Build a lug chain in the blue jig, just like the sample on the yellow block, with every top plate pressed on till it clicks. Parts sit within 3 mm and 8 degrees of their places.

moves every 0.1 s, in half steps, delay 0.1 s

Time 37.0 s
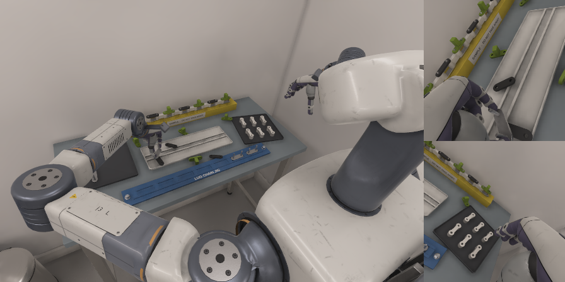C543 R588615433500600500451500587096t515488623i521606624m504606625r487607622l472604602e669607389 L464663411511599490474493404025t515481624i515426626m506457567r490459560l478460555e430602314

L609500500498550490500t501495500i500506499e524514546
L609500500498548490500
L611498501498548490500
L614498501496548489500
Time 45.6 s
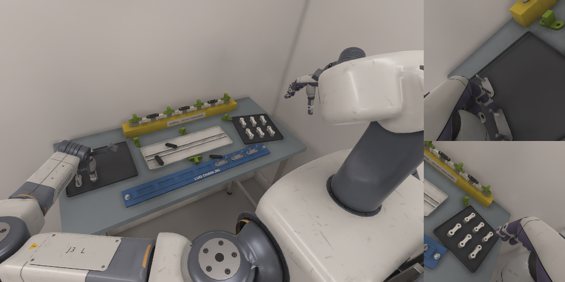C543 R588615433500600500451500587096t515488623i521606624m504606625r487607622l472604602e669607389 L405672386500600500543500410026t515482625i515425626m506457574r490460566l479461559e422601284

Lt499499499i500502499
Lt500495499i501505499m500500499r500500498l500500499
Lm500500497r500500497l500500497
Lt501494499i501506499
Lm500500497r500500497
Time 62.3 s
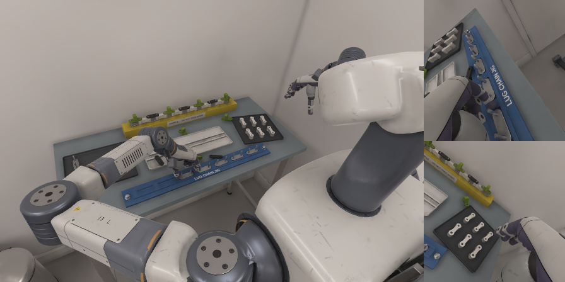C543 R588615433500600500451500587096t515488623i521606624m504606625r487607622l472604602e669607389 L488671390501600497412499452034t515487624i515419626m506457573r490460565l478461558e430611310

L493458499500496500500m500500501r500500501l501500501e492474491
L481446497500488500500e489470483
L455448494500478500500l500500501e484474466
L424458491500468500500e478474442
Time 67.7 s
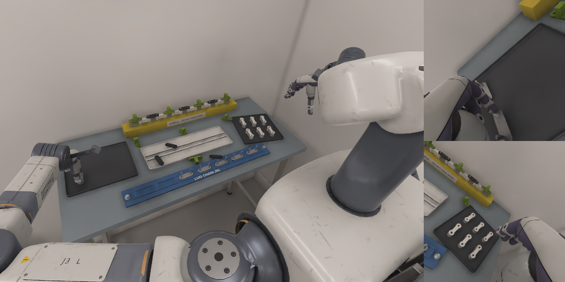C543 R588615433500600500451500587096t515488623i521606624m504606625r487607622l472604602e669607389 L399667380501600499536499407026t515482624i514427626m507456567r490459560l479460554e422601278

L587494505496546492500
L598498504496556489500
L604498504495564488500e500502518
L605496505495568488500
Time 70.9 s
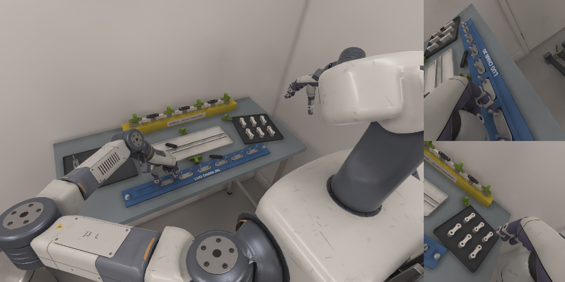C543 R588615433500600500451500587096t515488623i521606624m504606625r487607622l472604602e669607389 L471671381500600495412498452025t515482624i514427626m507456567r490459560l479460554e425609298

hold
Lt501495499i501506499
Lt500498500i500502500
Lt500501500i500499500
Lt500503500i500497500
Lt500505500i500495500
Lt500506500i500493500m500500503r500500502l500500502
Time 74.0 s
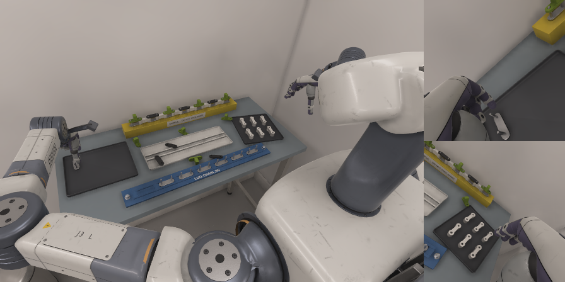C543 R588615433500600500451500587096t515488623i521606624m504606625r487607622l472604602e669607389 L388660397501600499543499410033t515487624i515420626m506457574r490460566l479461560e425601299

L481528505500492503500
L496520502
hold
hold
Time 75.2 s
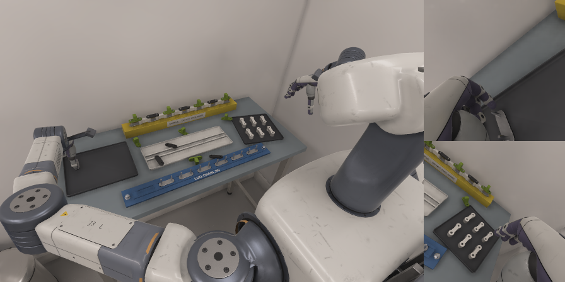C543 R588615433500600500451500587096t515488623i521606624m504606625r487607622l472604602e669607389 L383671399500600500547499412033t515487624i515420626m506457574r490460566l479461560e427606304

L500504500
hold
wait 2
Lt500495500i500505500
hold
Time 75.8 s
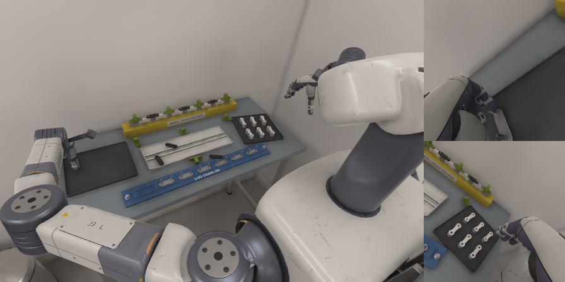C543 R588615433500600500451500587096t515488623i521606624m504606625r487607622l472604602e669607389 L383672399500600500548500412033t515487624i515420626m506457574r490460566l479461560e427606304

Lt500495500i500505500
Lt500496500i500506500
Lt500501500i500506500
Lt500497499i500504499l500500499
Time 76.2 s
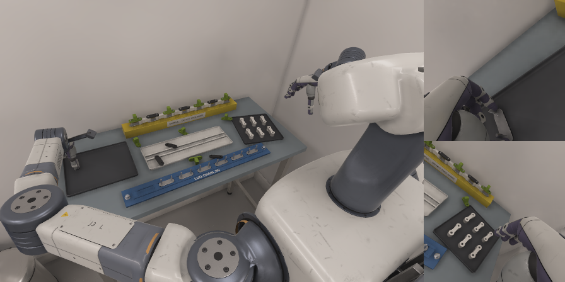C543 R588615433500600500451500587096t515488623i521606624m504606625r487607622l472604602e669607389 L383672399500600500548500412026t515482625i515425626m506457574r490460566l479461560e427606304

Lt500495499i500504499m500500497r500500498l500500497
Lt500491499i500505499r500500497
Lm500500497r500500497
Lt501493499m500500497r500500497l500500498
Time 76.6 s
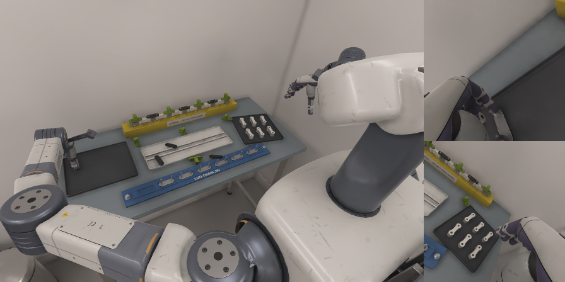C543 R588615433500600500451500587096t515488623i521606624m504606625r487607622l472604602e669607389 L383672399500600500548500412025t515482624i515426626m507457571r490460564l479460557e427606304

Lt501495499m500500497l500500498
hold
Li501507499r500499498l500499498
L500498500
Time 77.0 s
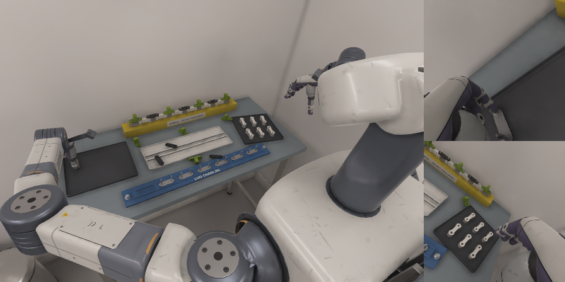C543 R588615433500600500451500587096t515488623i521606624m504606625r487607622l472604602e669607389 L383672399500600500548500412025t515482624i515426626m507457568r490460561l478460555e427606304

L504488498
L511476496
L523474491500506500500
L537478487500514497500
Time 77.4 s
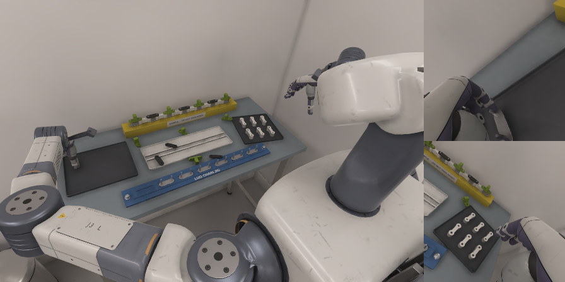C543 R588615433500600500451500587096t515488623i521606624m504606625r487607622l472604602e669607389 L385669398500600500546500411026t515482624i515427626m507457568r490459560l478459554e426604301

L551484480499526494500
L560490478498536493500
L573496472498546490500t499494500i501506499m500499499r499499500
L580496470496554489500e494500469
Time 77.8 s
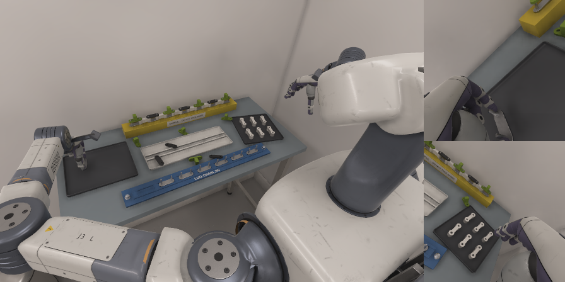C543 R588615433500600500451500587096t515488623i521606624m504606625r487607622l472604602e669607389 L398666394504600498524497403026t515482624i515427626m507456568r490459560l478459554e424604293

L584496468496560486500
L587496471496564486500
L585500470496564486500
L584498471496566486500
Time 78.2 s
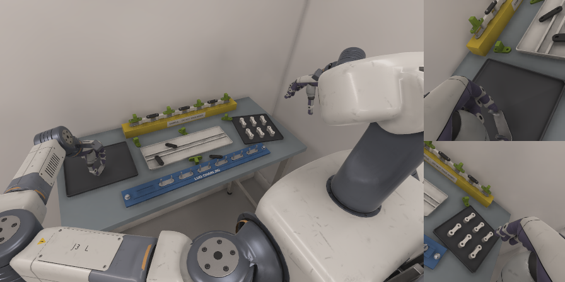C543 R588615433500600500451500587096t515488623i521606624m504606625r487607622l472604602e669607389 L415665387510599492481494402026t514482625i515427625m507456567r490459560l478459554e423606290

L585498470496566486500
L587498471496566486500e504508517
L588500469496564486500e505508519
L587498471496562486500e505504522
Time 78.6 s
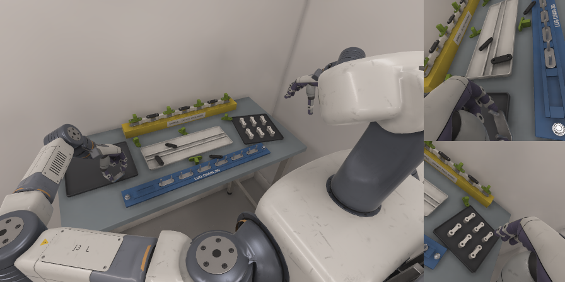C543 R588615433500600500451500587096t515488623i521606624m504606625r487607622l472604602e669607389 L433665380513598484439496421026t514482625i515427625m507456567r490459560l478459554e424608292

L584500471497556487500t501494499i500505499
L576500475496548489500
L566504477496538492500
L554508482498528493500
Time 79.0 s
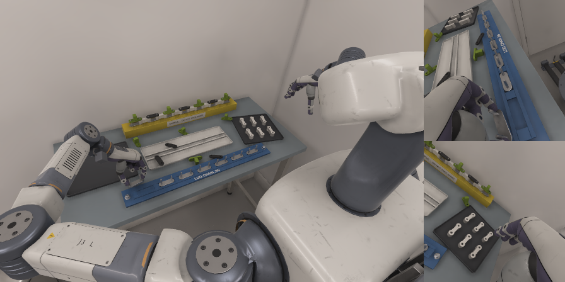C543 R588615433500600500451500587096t515488623i521606624m504606625r487607622l472604602e669607389 L448665375513597478416499446026t514482624i515426625m507456567r490459560l478459554e425609295

L537516487498518496500
L522520492
L508514496
hold
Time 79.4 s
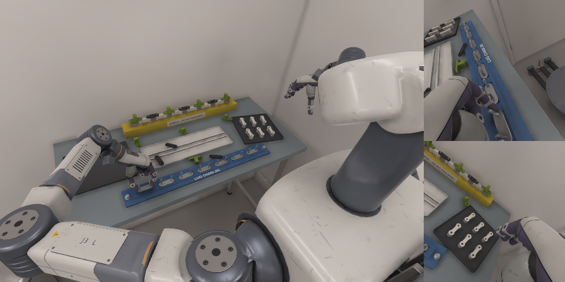C543 R588615433500600500451500587096t515488623i521606624m504606625r487607622l472604602e669607389 L453668373513596476412500453026t514482624i515426625m507456567r490459560l478459554e425611296

hold
L500500500
hold
L500504500
L500508500494498501500
L499510502
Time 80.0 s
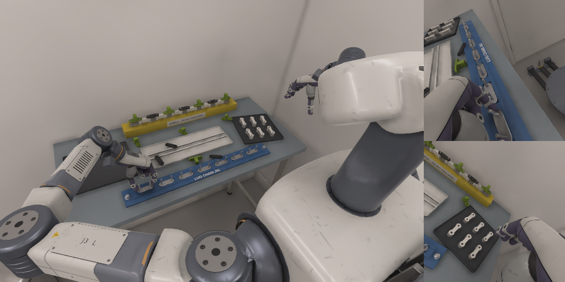C543 R588615433500600500451500587096t515488623i521606624m504606625r487607622l472604602e669607389 L453669373513596476412500453026t514482624i515426625m507456567r490459560l478459554e426612296

L497506503
L497502503
L499500502502500501500
L500500500507500504500
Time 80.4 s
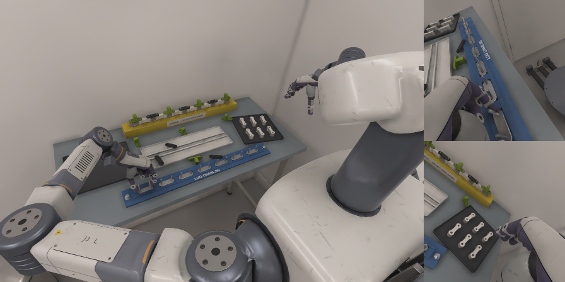C543 R588615433500600500451500587096t515488623i521606624m504606625r487607622l472604602e669607389 L453670373513596474412499452026t514482624i515426625m507456567r490459560l478459554e426612297

L503502497512500507500
L504502493518500510500
L505502491522500511500
L505502491524500512500
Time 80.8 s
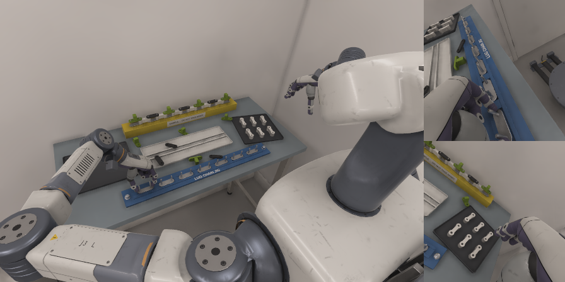C543 R588615433500600500451500587096t515488623i521606624m504606625r487607622l472604602e669607389 L453671373508598483412499452026t514482624i515426625m507456567r490459560l478459554e425611291

L504504493521500512500
L502504494515500507500
L503502497507500504500
hold
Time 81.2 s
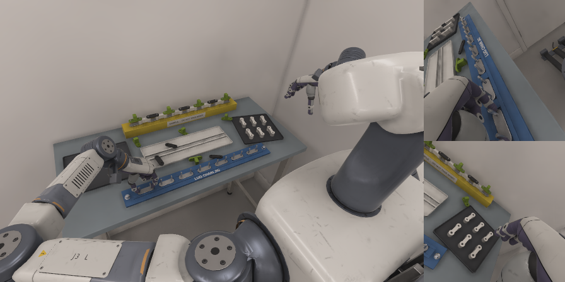C543 R588615433500600500451500587096t515488623i521606624m504606625r487607622l472604602e669607389 L454671372501600496412499452026t514482624i515426625m507456567r490459560l478459554e424611285

L500500500
hold
hold
Ri499500500m500493500r500499500
Ri497500500m500467494r500480501l501492504
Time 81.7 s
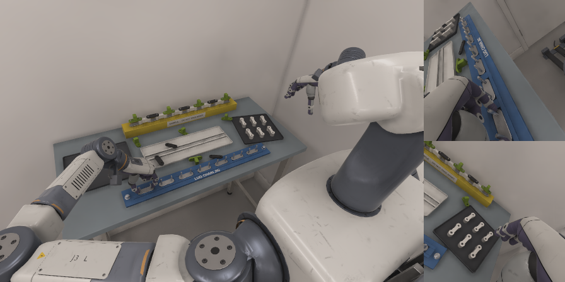C543 R588615433500600500451500587096t515488623i521606624m504605625r487606622l472604602e669607389 L454671372501600496412499452026t514482624i515426625m507456567r490459560l478459554e424611285

Ri495500500m501444473r501448487l503463506
Ri495500500m502448457r502437457l507439486
Rm501471460r502457447l506445457
Rr502485460l505473453
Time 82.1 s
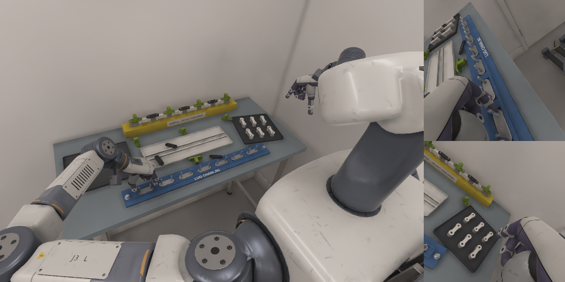C543 R588615433500600500451500587072t515488623i516605624m505545586r489541584l478543590e669607389 L454671372501600496412499452026t514482624i515426625m507456567r490459560l478459554e424611285

Rm501497491r501498486
Rm501500494r500500498l500501491
Rr500500498
Rr500500498l500500499
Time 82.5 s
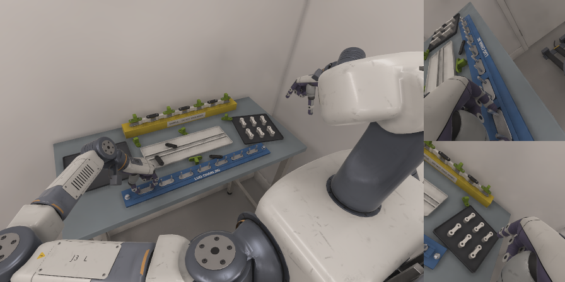C543 R588615433500600500451500587072t515488623i515605624m506544575r490540569l479539561e669607389 L454671372501600496412499452026t514482624i515426625m507456567r490459560l478459554e424611285

Rt500502501i500496501r500500497l500500499 Lt501495500
R493510505t500512502i500483502 Lt500498500i500502500
R485524511500502500500t500512501i500483501 Lt500501500i500499500
R473540519500504500500t500513501 L500490500t500503500i500497500
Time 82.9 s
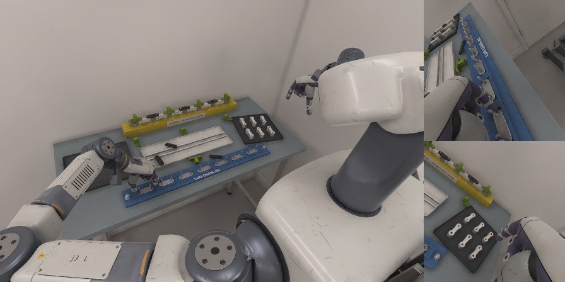C543 R587617434500600500451500587057t515495624i515591626m507544574r490540567l479539560e668609390 L454671372501600496412499452027t514483624i515426625m507456567r490459560l478459554e424611285

R464552525500506500500t500508500i500496500 L497474500t500505500i500495500e497482497
R457564529500506500500 L492454494501496498500
R451576534500508500500t500502498 L486438483503490497500t500502500i500496500m500500502r500500502l500500502
R448580537500510500500t500501500i500493500r500501499 L473428464507484495500m500501505r500501503
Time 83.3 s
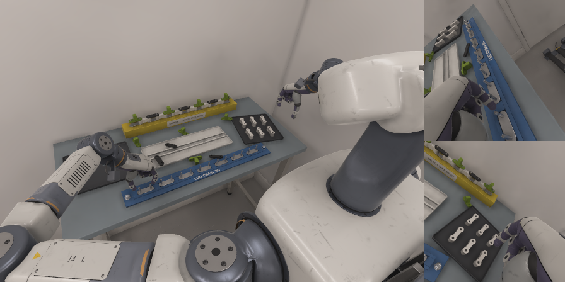C543 R578630440500600499455500590046t515504625i515587626m507544574r490540566l479539560e661617395 L453663370502600497414500449034t514487624i515421625m507456567r490459560l478459554e423607282

R445582538500510500500t500497500i500500499 L460426445509478492500t501500500r500501505
R445582538503510500500t500501500i500501500 L448428431512472489500m500500504r500501503l500500502
R445582538503510500500i500504500 L443434421512468489500m500500503r500500502
R446578536503510500500 L440438419515466489500r500500502l500500502
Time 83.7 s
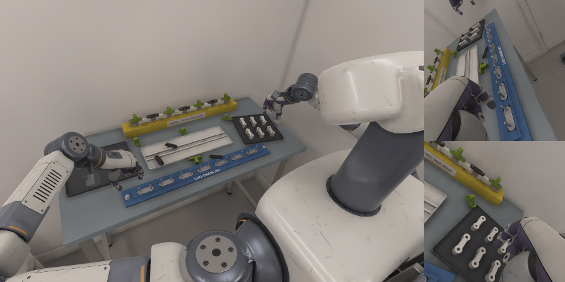C543 R567647448500600500462500592045t515505625i515587625m507544574r490541566l479539560e650628398 L443648358508600506425510435034t515487624i515420625m507456573r490460565l478460557e424601261

R452572533500508500500 L442440420515466489500
R461564528500506500500 L445444423512470489500
R469556524500506500500 L447446427511472491500l501501501
R479544516 L453454437509478492500
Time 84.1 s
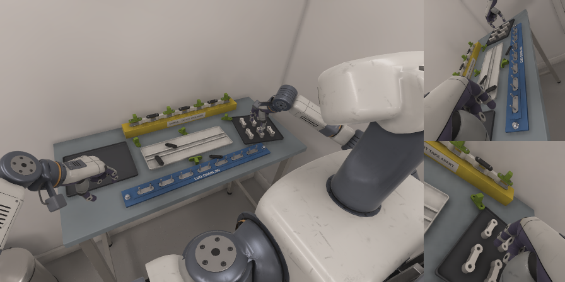C543 R559660454500600499466501594044t515506625i515587625m507544574r490541566l479539560e641636400 L432636342512598517442521421034t515487624i515420625m507457574r490460566l478460558e432595239

R487536510 L460460445507482495500
R495522503 L469468459504490495500
R497508500 L478476471501494498500l500501501
L487488484
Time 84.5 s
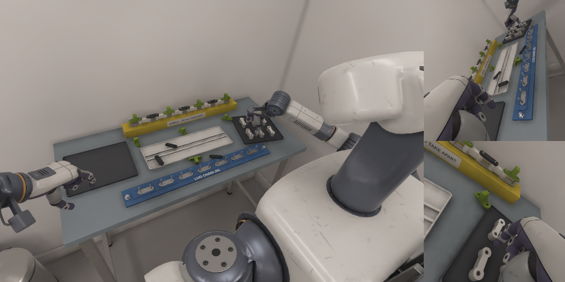C543 R557665455500600499467501594044t515506625i515587625m507544574r490541566l479539560e639638399 L425629333513597522450526417034t515487624i515420625m507457574r490460566l478461559e437592231

L494496492
hold
hold
hold
R498510509
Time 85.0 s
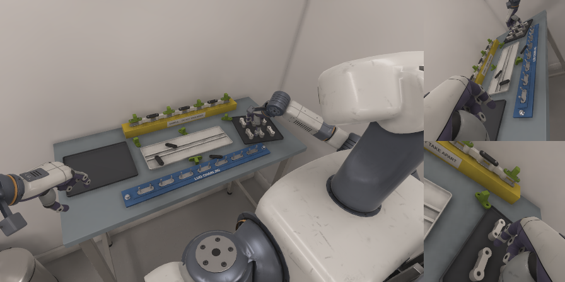C543 R557665455500600499467500594044t515506625i515587625m507544574r490541566l479539560e639638399 L424628332513597522451526417034t515487624i515420625m507457574r490460566l478461560e437592230

R496522515
R497530513500498500500
R498530506
R500528500
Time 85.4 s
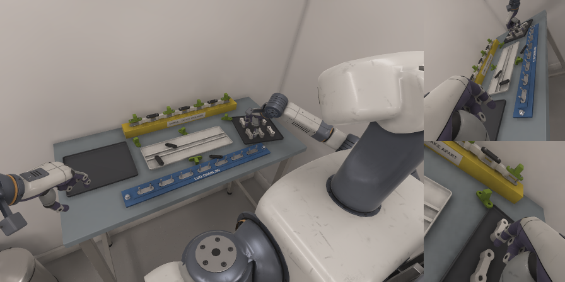C543 R556670458500600499466501594044t515506625i515587625m507544574r490541566l479539560e638640399 L424628332513597522451526417034t515487624i515420625m507457574r490460566l478461560e437592230

R498522499
R500512500
hold
hold
